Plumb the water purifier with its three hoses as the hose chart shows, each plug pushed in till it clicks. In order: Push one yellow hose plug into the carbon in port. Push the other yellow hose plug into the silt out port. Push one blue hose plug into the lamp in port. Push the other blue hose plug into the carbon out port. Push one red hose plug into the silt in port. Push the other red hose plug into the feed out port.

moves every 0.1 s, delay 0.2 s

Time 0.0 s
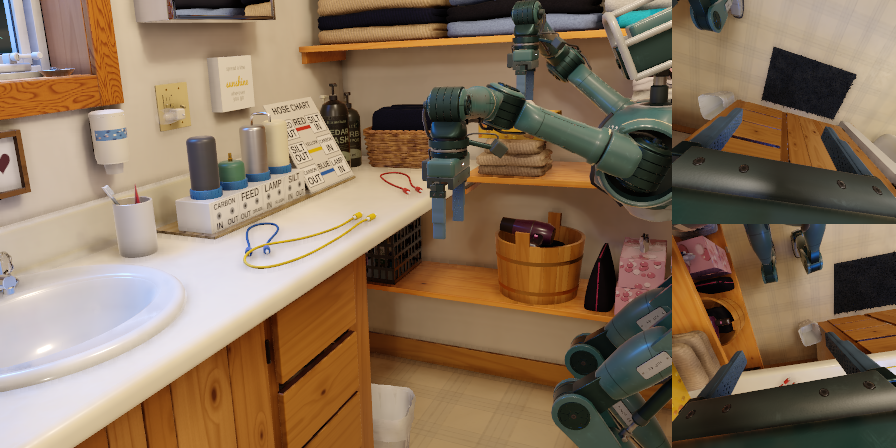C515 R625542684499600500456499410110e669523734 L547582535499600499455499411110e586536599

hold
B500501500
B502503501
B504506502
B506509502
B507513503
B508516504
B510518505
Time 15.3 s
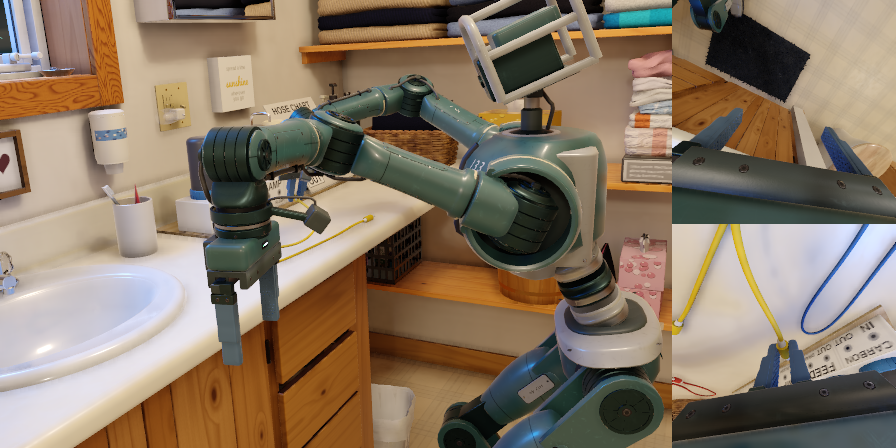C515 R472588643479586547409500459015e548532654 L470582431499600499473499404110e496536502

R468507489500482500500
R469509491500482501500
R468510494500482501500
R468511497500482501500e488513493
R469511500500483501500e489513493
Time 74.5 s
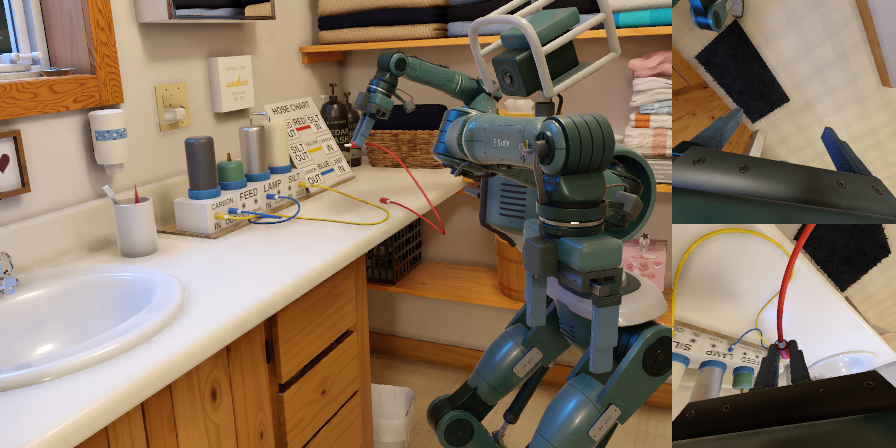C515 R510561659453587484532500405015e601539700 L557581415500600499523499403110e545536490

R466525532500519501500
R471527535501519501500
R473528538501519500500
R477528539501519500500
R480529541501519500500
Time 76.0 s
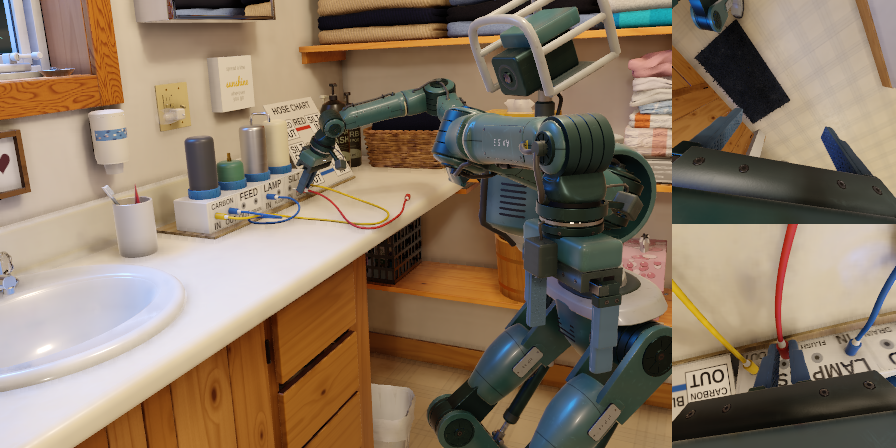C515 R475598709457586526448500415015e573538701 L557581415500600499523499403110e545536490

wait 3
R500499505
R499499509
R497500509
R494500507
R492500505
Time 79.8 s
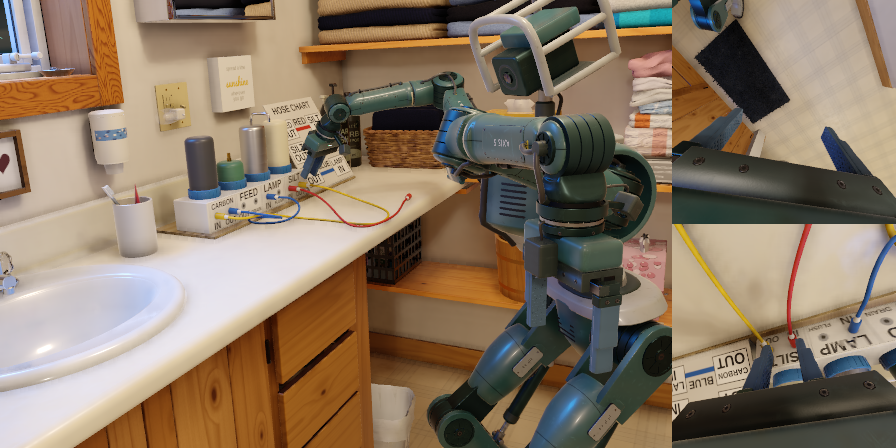C515 R482587711459586531439500421033e578534700 L557582415500600499523499403110e545536490

R533494496499518500500e518480487
R534496497499518500500
R534497498500517499500
R534498498500517499500e518496495
R534499499500518500500e518502499
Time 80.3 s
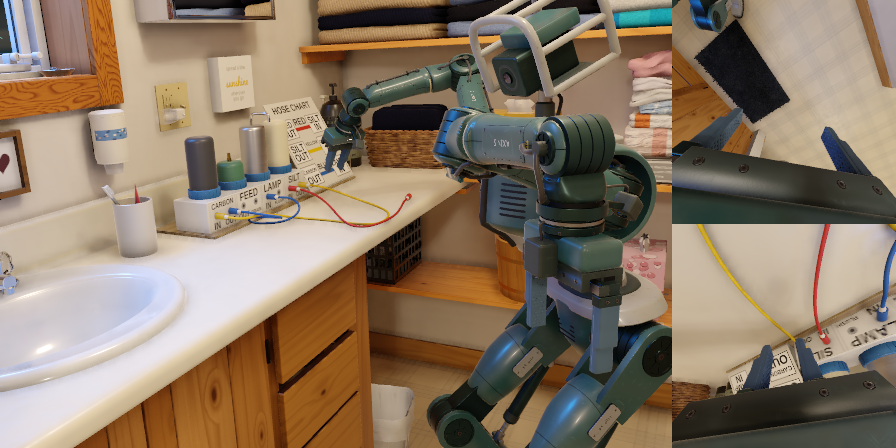C515 R501584708472586542416500445033e588523694 L557582415500600499523499403110e545536490

R534501499500518500500e517506502
R535501500500518499500e518511505
R534502500500517499500e517513505
R533503500500517500500e517511502
R534504501500518500500e517511501
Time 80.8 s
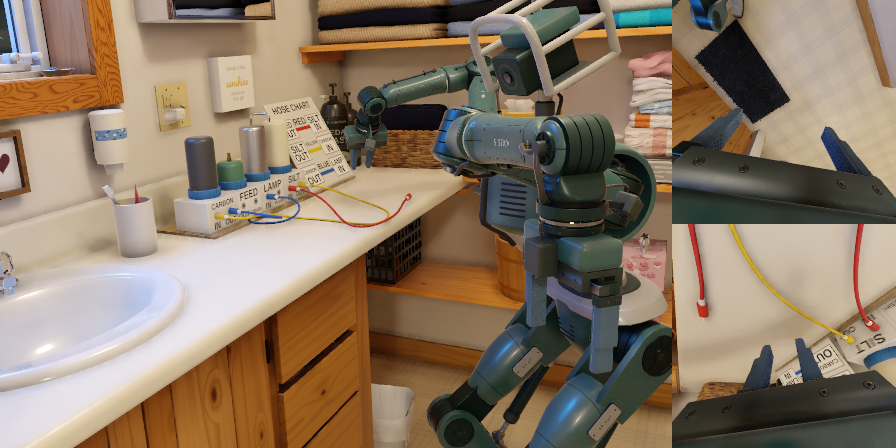C515 R519584708487586549403500476033e598524693 L557582415500600499523499403110e545536490

R534505501500518499500e517510501
R533506501499517499500e516512501
R533508502499518500500e517507498
R533510502500518500500e516500494
R529512501500517499500
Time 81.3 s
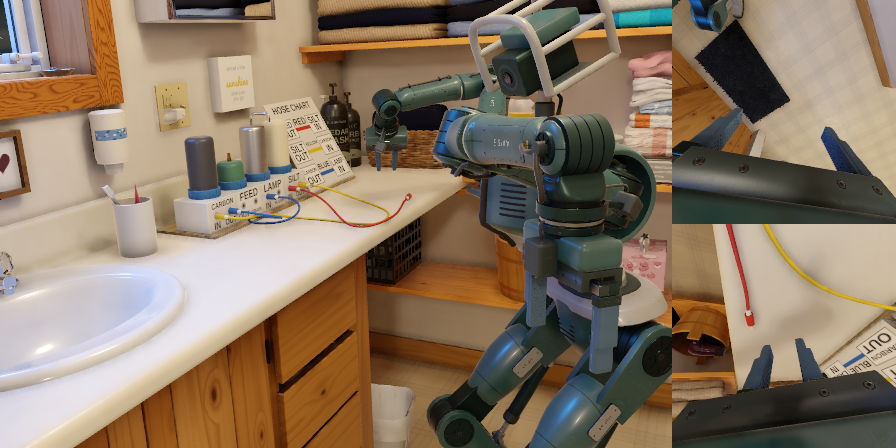C515 R538586709504587550400500509033e608531694 L557582415500600499523499403110e546536490

R524516502500517499500
R517515502500513500500
R509509501
R503503500
R500501500500500500500
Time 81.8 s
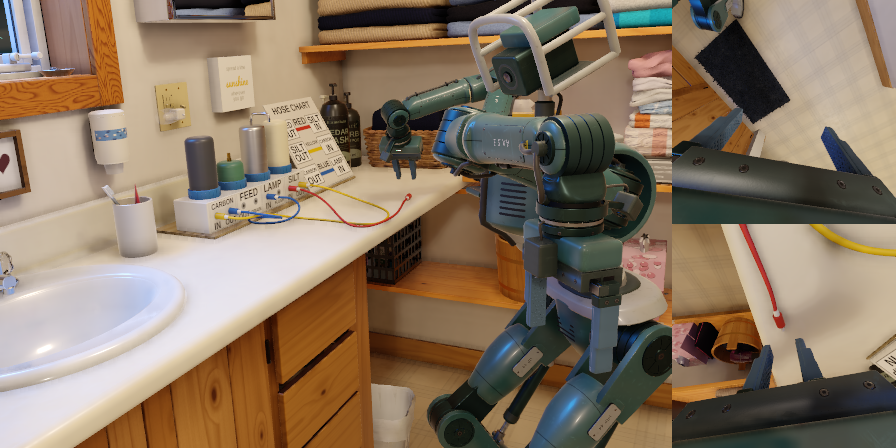C515 R551594710518587547407500536033e613530692 L557582416500600499523499403110e545536490

hold
hold
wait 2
R500514501500498500500
R500527502500497500500
R500528501500497500500
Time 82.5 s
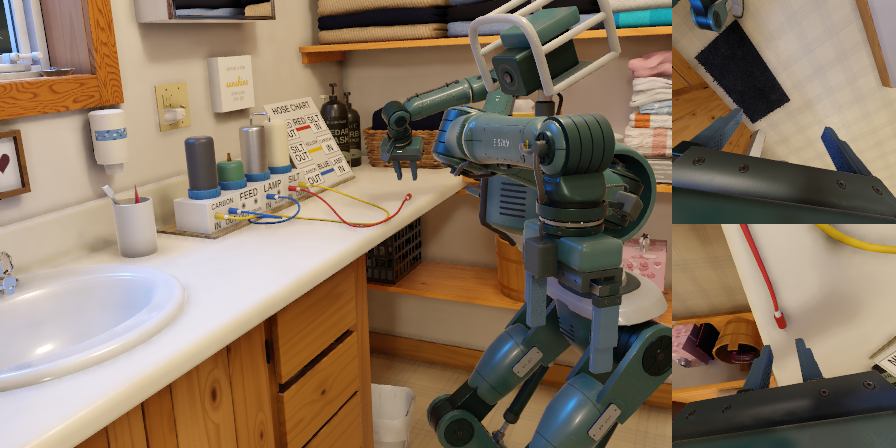C515 R551595710518586547407499536033e614530692 L557582415500600499523499403110e545536490

R500522500500498500500
R500518499
R500514500
R500507500
hold
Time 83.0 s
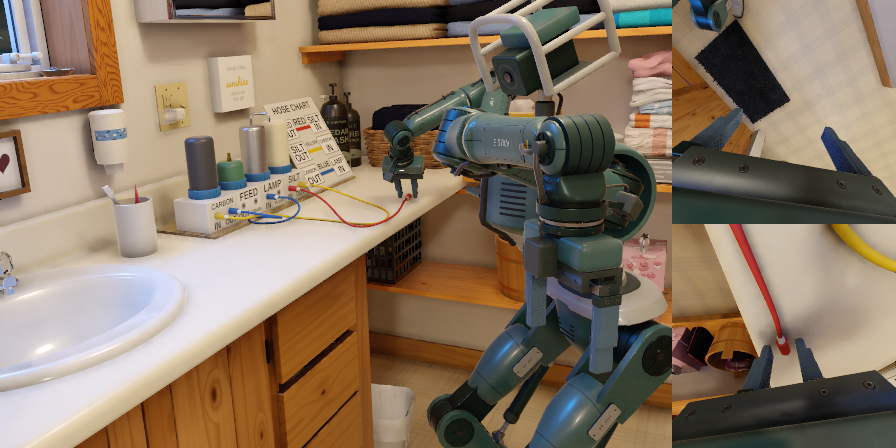C515 R551608710516586548405500533033e611532694 L557582415500600499523499403110e545536490

hold
R500501500499500500468
hold
R500501500500500500500
hold
hold
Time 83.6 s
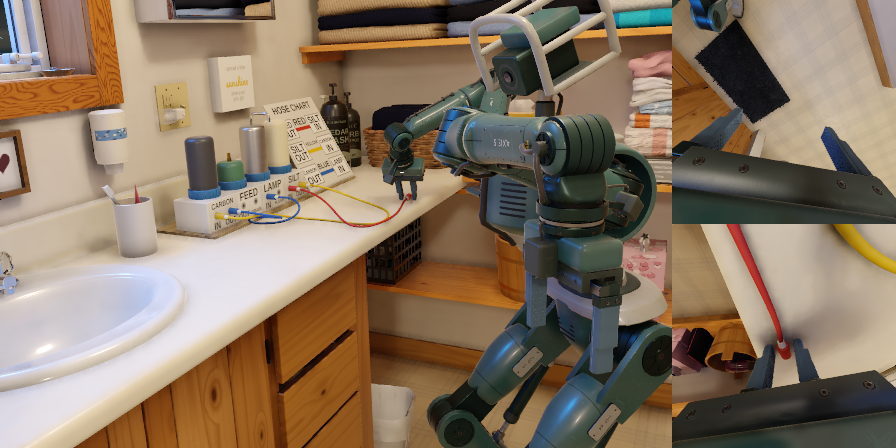C515 R551608710516587547406500533022e611533694 L557582415500600499523499403110e545536490

hold
R499494500500499500500
R497481499500497500500
R491470495500493500500
R481466488500488500500e500500499
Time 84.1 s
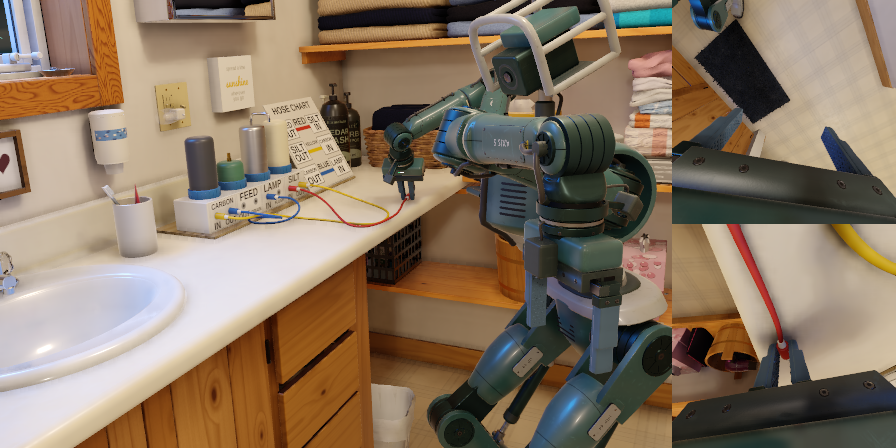C515 R551608710516587547405500532015e611532694 L557582415500600499523499403110e545536490

R471470481500485500500e488503506
R463477476500483500500
R457484473500483500500
R455490472500483500500
R454493472500482500500
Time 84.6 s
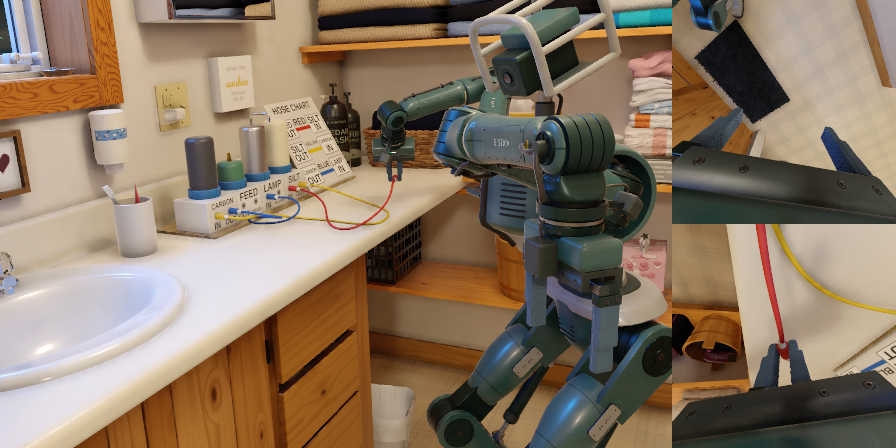C515 R539592703505586550401500510015e607532695 L557581415500600499523499403110e545536490

R454495472500482500500
R454497472500483500500e453512509
R454499473500483501500e454509503
R454500474500483501500e456511501
R457502476499484501500e461508497
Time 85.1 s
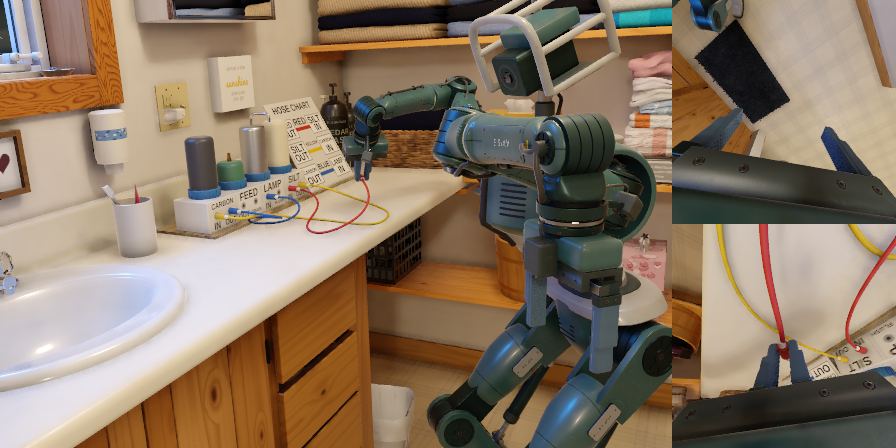C515 R515588687489586549403501478015e582538702 L557581416500600499523499403110e545536490

R458503478499484500500e468492490
R455503477500483501500e470479483
R452504476500482501500
R451506476500482501500
R451508478500482501500
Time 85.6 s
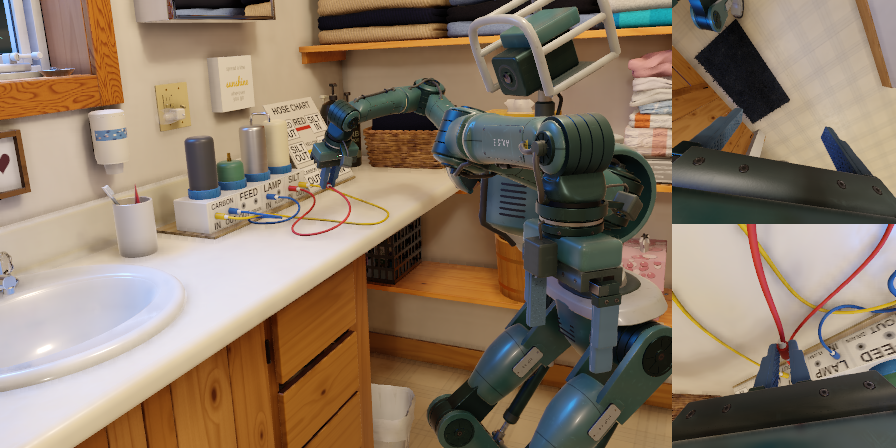C515 R491589674475586544414501449015e562536698 L557581415500600499523499403110e545536490

R450509480500482501500
R450510484499482501500
R452512489499483501500
R457512495500485501500
R464510502501489501500
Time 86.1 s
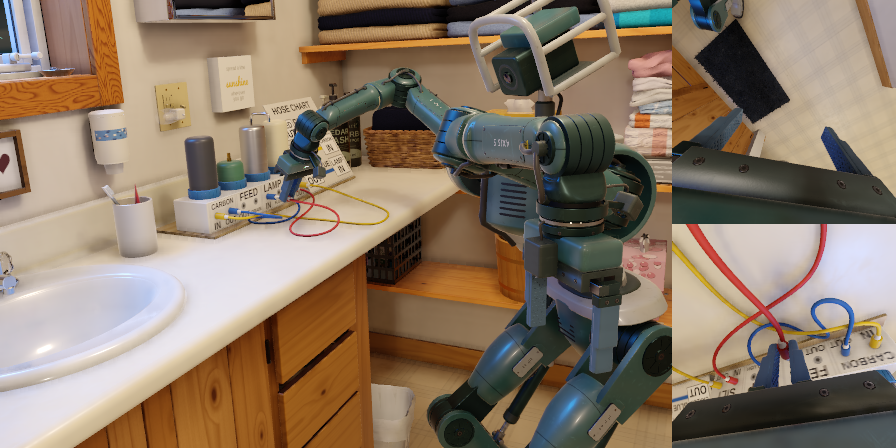C515 R464593662462587533435500424015e545530686 L557582415500600499523499403110e545536490

R475506506500494501500
R486502505500497501500
R493500502
R498500500
hold
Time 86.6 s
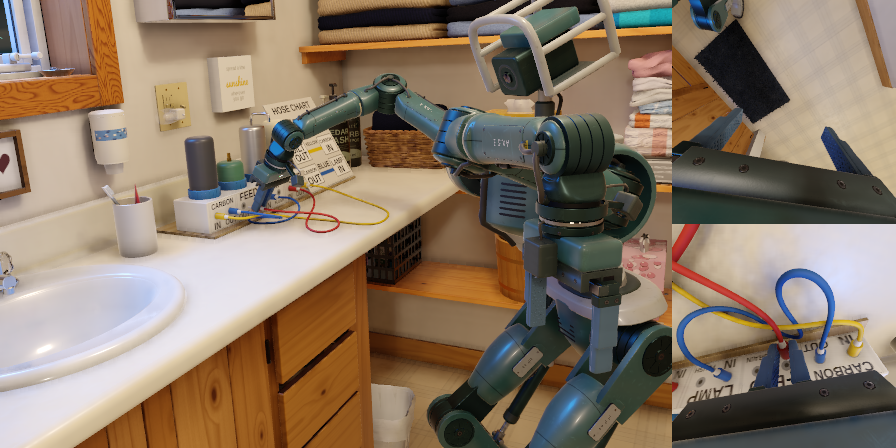C515 R448598662457587526448500414015e537532681 L557581415500600499523499403110e545536490

hold
hold
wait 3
R498499505
R497499510
R496500509
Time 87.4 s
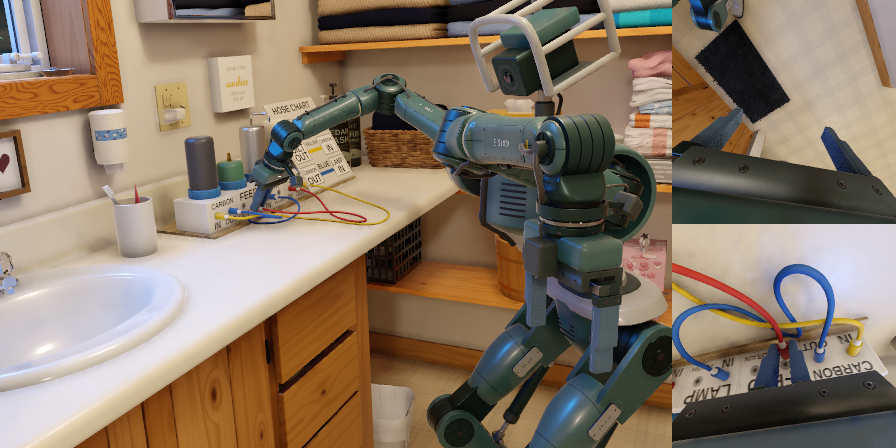C515 R447598662457586526449500414015e536532681 L557582415500600499523499403110e545536490

R494500506
R492500505
R491500506
R494500505
hold
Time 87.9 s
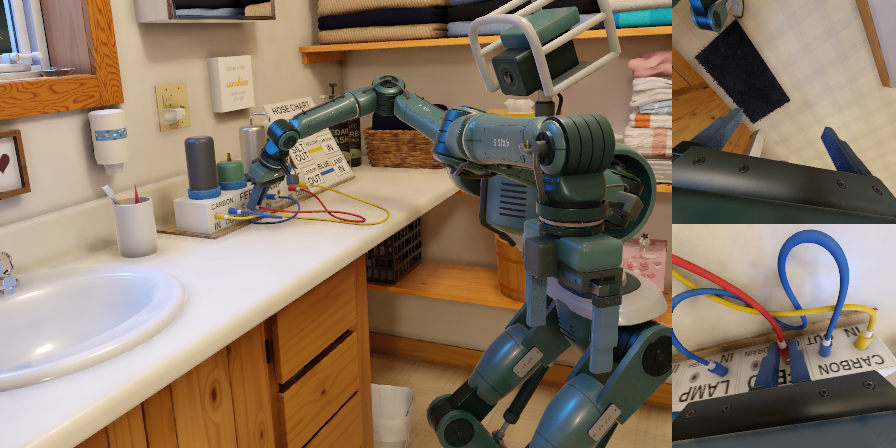C515 R445598666457586526449500414015e536533681 L557582415500600499523499403110e545536490

hold
hold
R496500504
R492500506
R490500507
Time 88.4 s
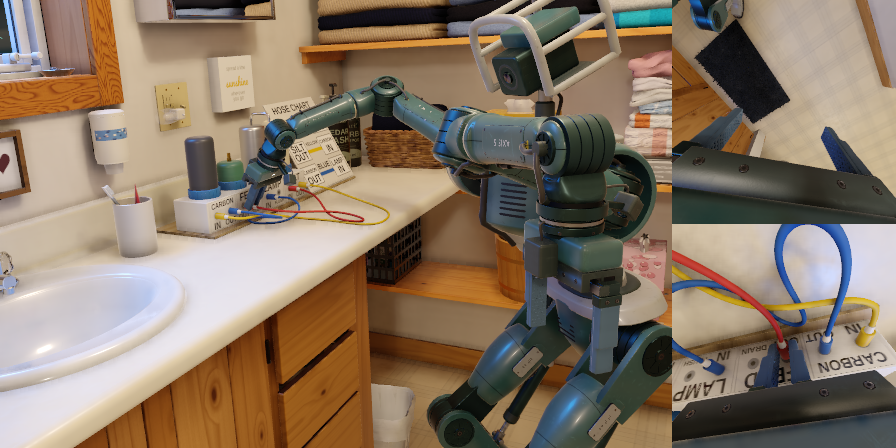C515 R443598667457586526449500414015e535534680 L557582415500600499523499403110e545536490

R488500509
R489500508
R489500508
hold
hold
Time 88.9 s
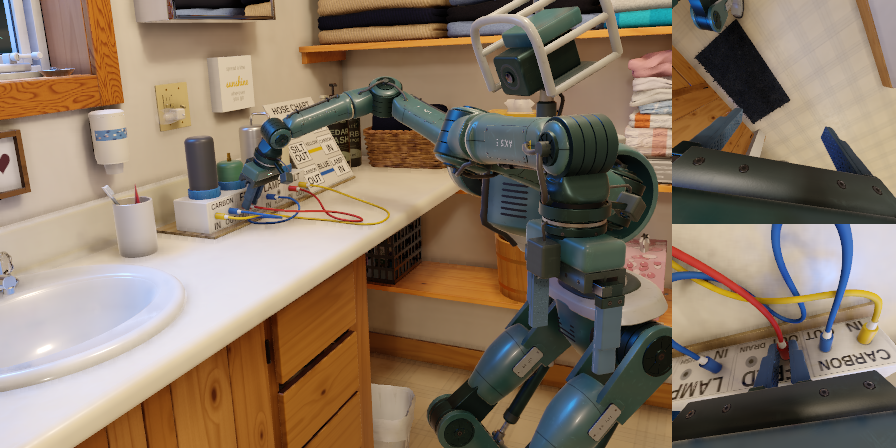C515 R442598668459588525449500414015e533534679 L557582415499600499523499403110e546536490

R494500505
R499500502
R501500500
R502500500
hold
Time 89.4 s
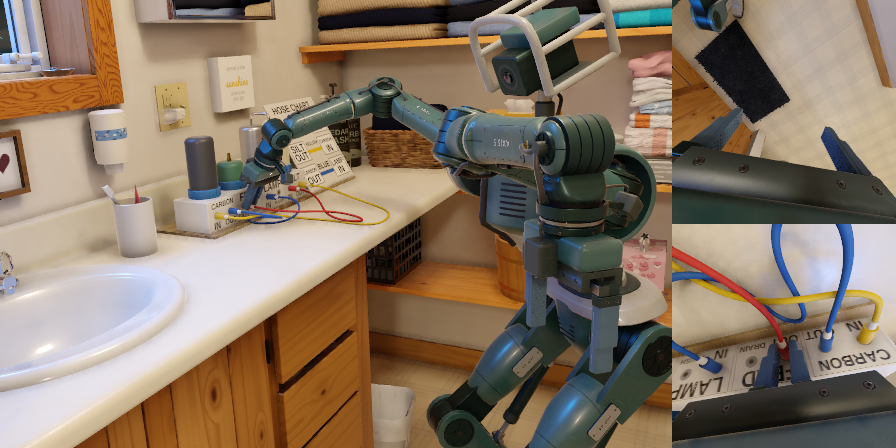C515 R442598668457587525449500414015e534534679 L557582416500600499523499403110e545536490

hold
R502500500500501500518
hold
hold
hold
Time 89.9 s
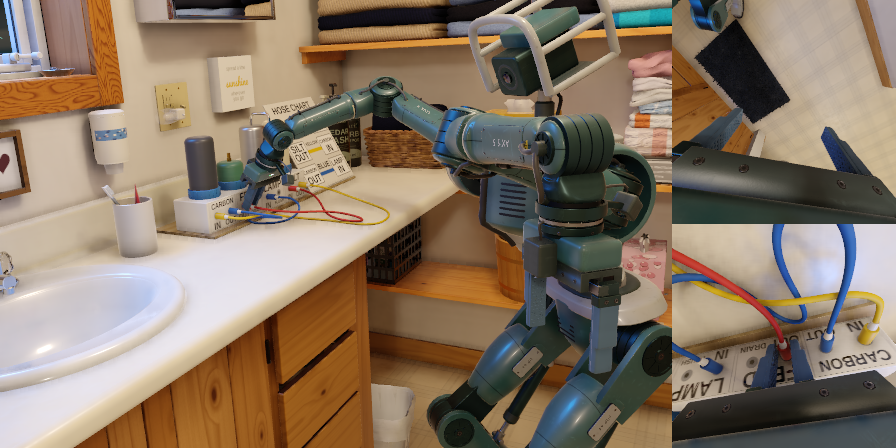C515 R442598668457586526448500414023e534534680 L557582415500600499523499403110e545536490

R500498499
R504487496
R510475493
R517466490
R523461486
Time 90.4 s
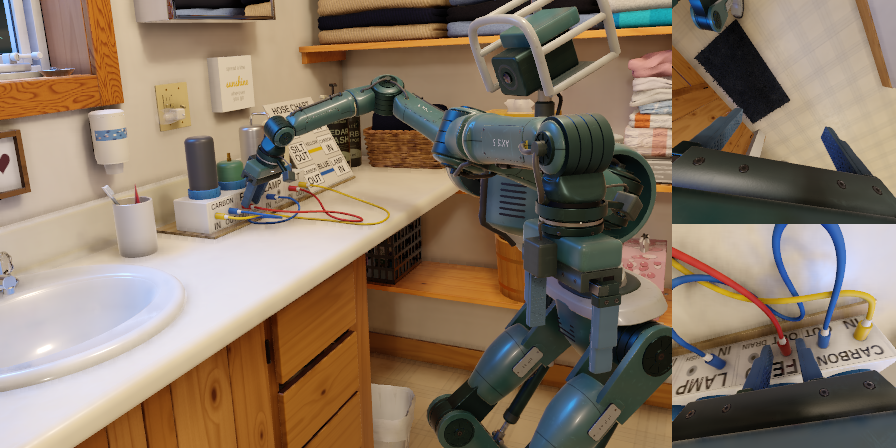C515 R443594667457586526448500415033e535533680 L557582415500600499523499403110e545536490

R528461482
R531464480
R535468478
R536472477
R534478479
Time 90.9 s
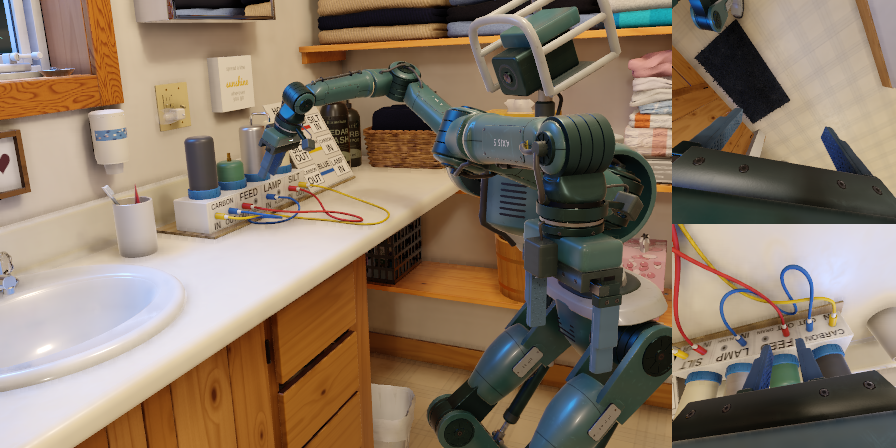C515 R458574658456586526448500414033e545525683 L557582415500600499523499403110e545536490

R529484482
R517491489
hold
hold
hold
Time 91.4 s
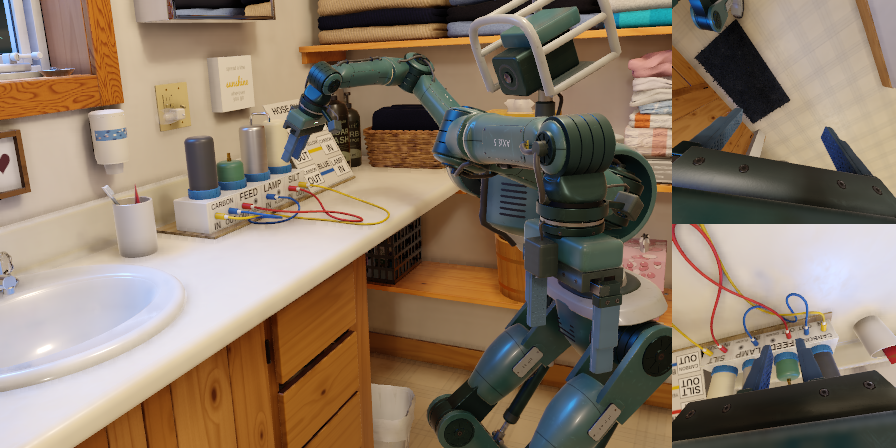C515 R472565650456586526448500415033e553521684 L557582415500600499523499403110e545536490

hold
hold
hold
hold
hold
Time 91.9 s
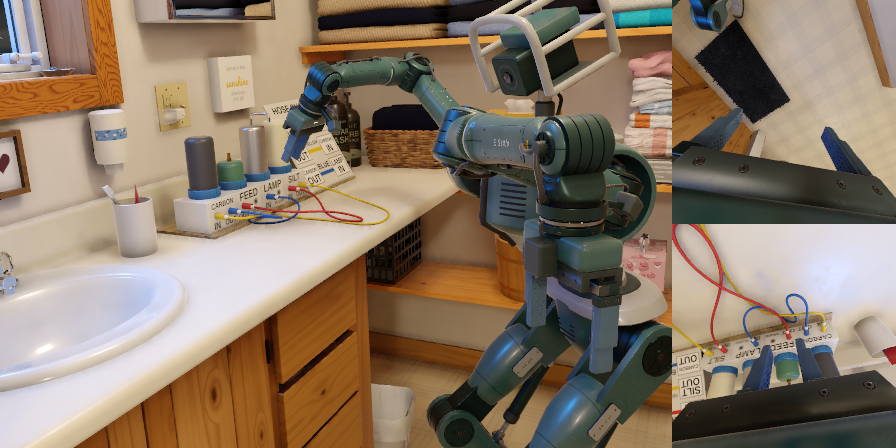C515 R472565650457586526448500415033e553520684 L557582415500600499523499403110e545536490

hold
hold
hold
hold
hold
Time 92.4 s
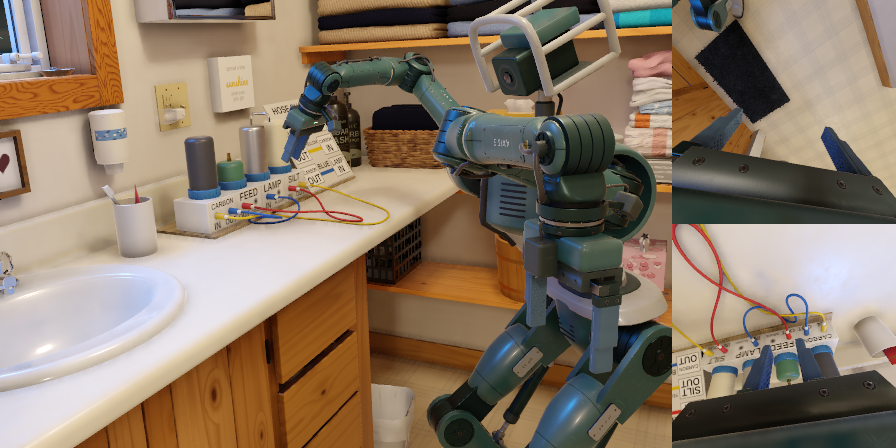C515 R472565650457586526448500415033e553520684 L557582415500600499523499403110e545536490

done
